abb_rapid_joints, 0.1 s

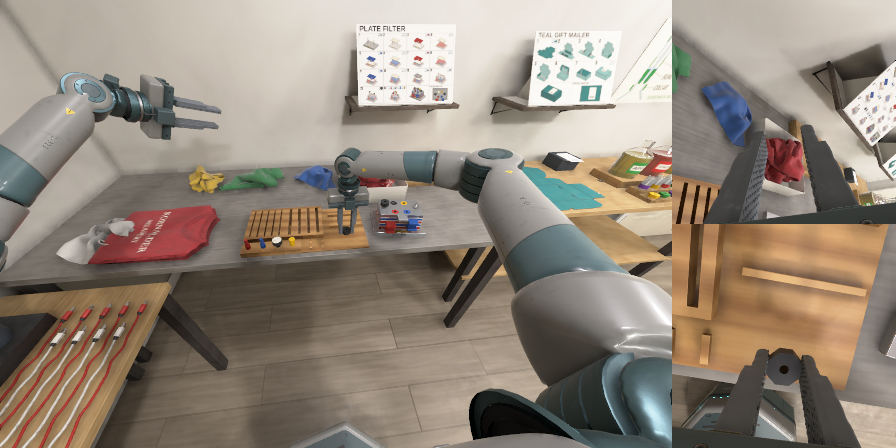R joints 88 37 -98 82 -90 80 57, 694 -250 63, 0 1 -100, -19 -98 -1, 31. L joints 87 27 -60 61 -79 49 -136, 906 92 416, 57 -74 -35, -3 -45 89, 34. Torso joints 678. Base. Head -18 41. Camera 138 -27 611, 72 -24 -66, -31 -95 0
T_ROB_R: MoveAbsJ [88.2,36.5,-97.8,82.4,-90.2,80.5,56.7], vmax, fine, tool0;
T_ROB_R: g_MoveTo 30.7;
T_ROB_L: MoveAbsJ [86.8,27.3,-60.0,61.3,-78.8,48.8,-135.5], vmax, fine, tool0;
T_ROB_L: g_MoveTo 34.3;
Set_torso [678.0];
Set_base [0.0,0.0,0.0];
Set_head [-18.3,40.8];

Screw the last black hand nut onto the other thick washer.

T_ROB_R: MoveAbsJ [90.1,40.2,-96.8,81.4,-88.7,83.0,25.9], vmax, fine, tool0;
T_ROB_R: g_MoveTo 19.9;
Set_base [-0.1,0.0,0.0];
